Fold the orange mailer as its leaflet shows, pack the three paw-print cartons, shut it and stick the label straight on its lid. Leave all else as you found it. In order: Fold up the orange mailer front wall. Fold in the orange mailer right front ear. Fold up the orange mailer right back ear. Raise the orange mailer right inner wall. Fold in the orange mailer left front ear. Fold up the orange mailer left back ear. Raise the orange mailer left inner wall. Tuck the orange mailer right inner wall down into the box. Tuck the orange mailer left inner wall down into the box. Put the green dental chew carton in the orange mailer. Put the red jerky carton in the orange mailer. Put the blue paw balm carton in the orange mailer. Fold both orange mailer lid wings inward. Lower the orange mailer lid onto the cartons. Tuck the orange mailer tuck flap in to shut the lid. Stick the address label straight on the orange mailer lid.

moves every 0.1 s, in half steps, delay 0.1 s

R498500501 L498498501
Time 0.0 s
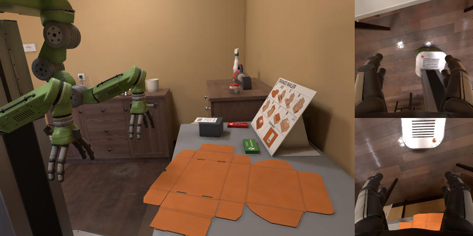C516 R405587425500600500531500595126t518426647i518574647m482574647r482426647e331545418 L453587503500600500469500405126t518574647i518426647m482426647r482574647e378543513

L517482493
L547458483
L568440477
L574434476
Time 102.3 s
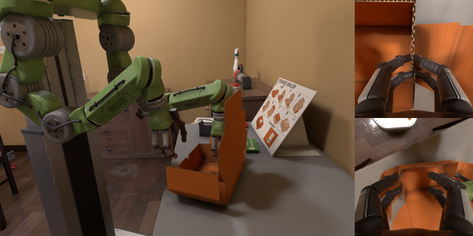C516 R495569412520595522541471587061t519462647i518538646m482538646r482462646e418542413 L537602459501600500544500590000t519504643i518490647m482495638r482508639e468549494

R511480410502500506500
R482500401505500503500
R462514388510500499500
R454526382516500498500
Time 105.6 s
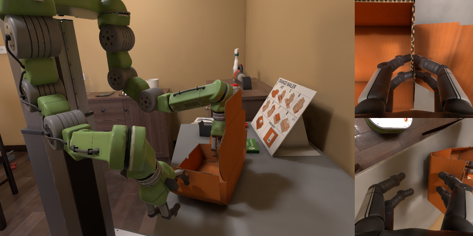C516 R490592376524584549538445575069t519475647i518560647m482560647r482495639e420546399 L537602459501600500544500590000t519504644i518490647m482495638r482508639e468549494

Rr500515489
Rr500514489
Rr500513488
Rr500510489
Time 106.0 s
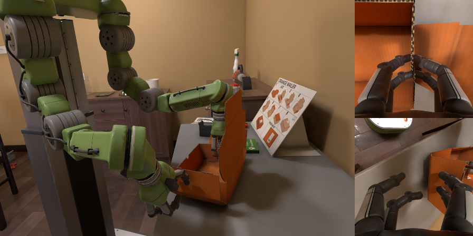C516 R490592376524584549538445575069t519475647i518561647m482560647r482515625e420546399 L537602459501600500544500590000t519504644i518490647m482495638r482508639e468549494

R501498502r500506491 L497508503500500500500
R506498500r500503493 L495512503494498487500
R512496499500498500500r500501494 L493516504487498476500
R511492503r500501494 L493518504487498475500
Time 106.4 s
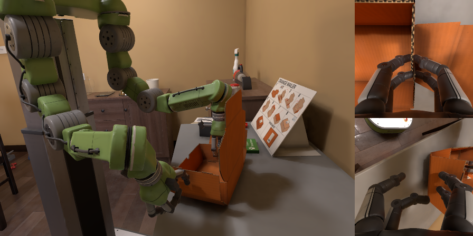C516 R491592376524584549538445575069t519476647i518561647m482560647r482522613e422546399 L537603459508600497543499590000t519504643i518490647m482495638r482508639e462552497

R511488510r500500494 L493518504491498482500i500501500
R514482521498500501500r500500494 L495516503495500491500
R519474532t500501500r500500494 Li500503500
R519474540498500501500t500502499r500499494 Li500508498
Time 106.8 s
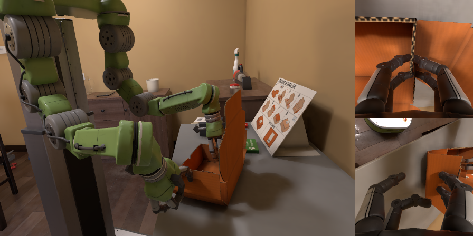C516 R494590378523584549537446575069t519475647i518561647m482560647r482523607e422546399 L537603459519598491543500590000t519501643i518487648m482495638r482508639e457555499

R520478544r500499494 Lt500495497i500512496
R520484544t500503498i500501499r500499494 Li500516494
R519490538
R511496524t500503498i500502499
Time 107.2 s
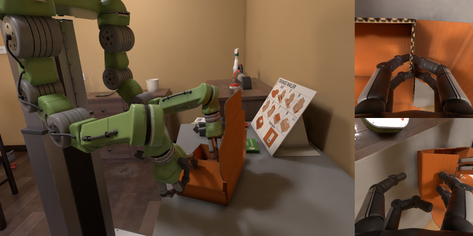C516 R498585387523585548537447576066t519478646i518560647m482560647r482522599e423546402 L537604459520598490543500590000t519502643i518487648m482495638r482508639e457555500

Rt500503498
R501498504t500503497i500501500
R501498502t500502497
Rt500502497i500500501
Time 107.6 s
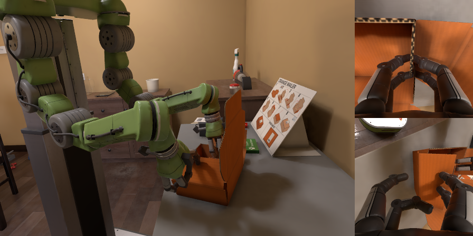C516 R499585390523584548537446576062t519483641i518561646m482560647r482522597e423546403 L537604459520598490543500590000t519502643i518488648m482495638r482508639e457555500

Rt500502497
Rt500503497i500500501
hold
Rt500501498
hold
R502500506498500501500t500501499i500499499
R514500527496498501500t500501499i500499498
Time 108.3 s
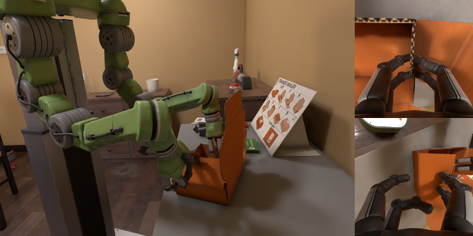C516 R499585390523584548537446576059t518486637i518561647m482560647r482522597e423546403 L537604459520598490543500590000t519502643i518488648m482495638r482508639e457555500

R526504549496498501500
R526514551i500501499
R521526538498500501500i500501500m500501499
R520534513499500496500i500501501m500501499e505520503
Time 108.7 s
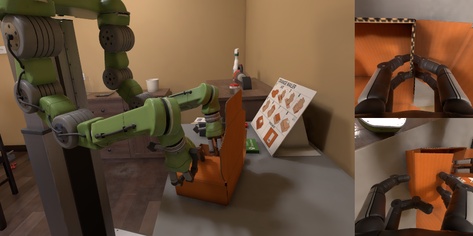C516 R504588399522586547537449577058t518487636i518560646m482561647r482522597e424548405 L537604459520598490543500590000t519502643i518488648m482495638r482508639e457555500

R526536495496500493500
R524530506482502496500m500499500
R522520527467502501500i500497501 L497512503
R515512540464502505500i500495502
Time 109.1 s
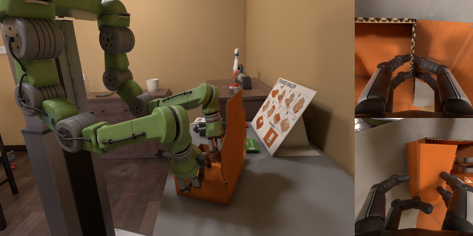C516 R509594400524590537536457583059t518487636i518562646m482561646r482522597e425551408 L537604459520598491543500590000t519502643i518488648m482495638r482508639e457556500

R514506538469502506500i500494502
R508502523480502503500t500500499i500494502
R503502510t500500497i500496501
Rt500498498i500498501
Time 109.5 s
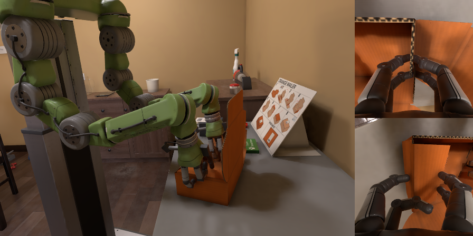C516 R511595405521595523538471588058t518485636i518559647m482561646r482522597e425551411 L537603459520598490543500590000t519502643i518488648m482495638r482508639e457556499

Ri500500499
Rt500500498i500492499m500492500
Rt500500501i500484501m500480502
Rt500501503m500480502
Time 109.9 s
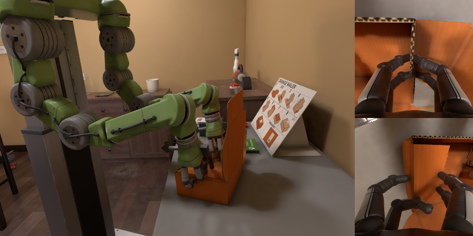C516 R511595405522595523538470588055t518484633i518555647m482553647r482522597e425551411 L537603459520598490543500590000t519502643i518488648m482495638r482508639e457556500

R500500500t500502502m500480500
Rt500503500m500482498 L495512503502500501500
Rt500504496i500494500m500480497
Ri500494500m500481497
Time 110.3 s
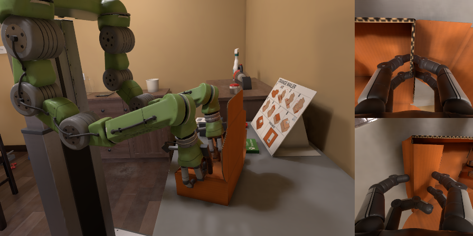C516 R511595405522595523538470588044t518485636i518545648m482536647r482522597e425551411 L537603459520597491543500590000t519502643i518488648m482495638r482508639e457556500

Rm500481496
Rt500504495
Rt500505496m500492498
hold
